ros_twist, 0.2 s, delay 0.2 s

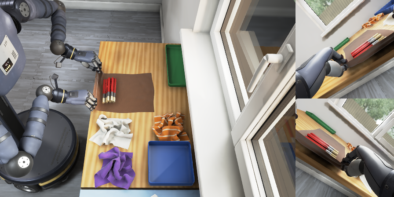R 449 -3 799, 47 13 -87, 85 21 49, 0, tips 15 43 123, 21 53 126, 4 52 125, -12 48 120, -28 50 109. L 418 204 797, 47 2 -88, -88 -6 -47, 0, tips 15 -50 121, 22 -55 127, 4 -51 125, -12 -45 121, -28 -49 109. Base. Camera 755 -698 1846, -4 59 -80, 99 14 5

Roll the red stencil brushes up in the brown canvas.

right_twist: {linear: {x: 0.047, y: 0.007, z: 0.031}, angular: {x: -0.04, y: 0.39, z: 0.00}}
right_gripper: {position: 0.000}
right_thumb: {thumb_x: 0.002, thumb_y: 0.011, thumb_z: -0.005}
right_index: {index_x: 0.000, index_y: -0.006, index_z: -0.005}
right_middle: {middle_x: -0.001, middle_y: -0.005, middle_z: -0.004}
right_ring: {ring_x: 0.000, ring_y: 0.000, ring_z: 0.000}
right_little: {little_x: 0.000, little_y: 0.000, little_z: 0.000}
left_twist: {linear: {x: 0.048, y: 0.009, z: 0.034}, angular: {x: -0.08, y: 0.37, z: 0.03}}
left_gripper: {position: 0.000}
left_thumb: {thumb_x: 0.006, thumb_y: -0.011, thumb_z: -0.005}
left_index: {index_x: -0.001, index_y: 0.009, index_z: 0.001}
left_middle: {middle_x: 0.000, middle_y: 0.000, middle_z: 0.000}
left_ring: {ring_x: 0.000, ring_y: 0.000, ring_z: -0.005}
left_little: {little_x: 0.000, little_y: 0.000, little_z: 0.000}
cmd_vel: {linear: {x: 0.000, y: 0.000}, angular: {z: 0.00}}
